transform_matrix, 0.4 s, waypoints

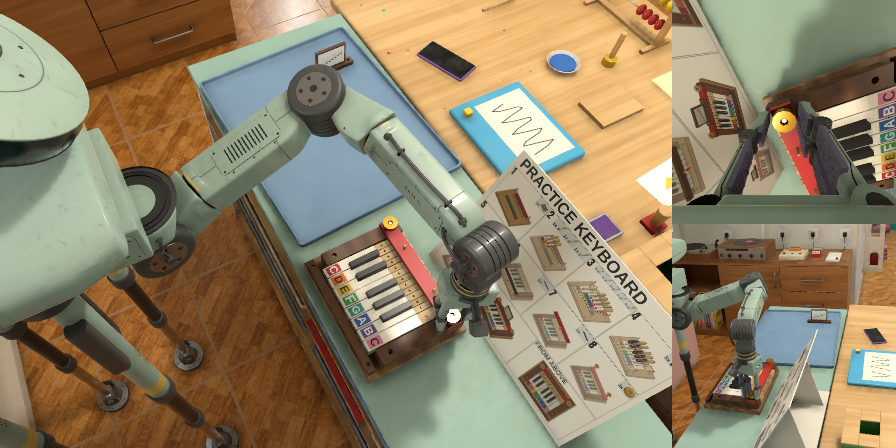R 645 -322 83, 0 1 -100, -93 36 0, 36. Base. Camera 293 -545 1012, 23 45 -86, 89 -46 0
matrix: -0.362 -0.932 0.002 0.645 -0.932 0.362 0.007 -0.322 -0.007 0.001 -1.000 0.083; gripper: 0.036
base: 0.000 0.000 0.000

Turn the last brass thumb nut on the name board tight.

matrix: -0.867 -0.498 0.004 0.646 -0.498 0.867 0.004 -0.321 -0.006 0.002 -1.000 0.082; gripper: 0.000
